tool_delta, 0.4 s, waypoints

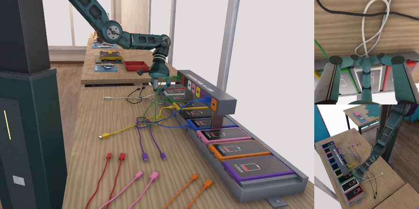R 34 370 1109, 13 99 7, 36 -11 93, 10, tips 0 -12 137, 15 8 141, 10 -6 125. Base. Camera 412, 2 36 93, 100 -4 0

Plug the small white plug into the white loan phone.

R517476501499499499490t500508495i483491487m494504507 B500500501
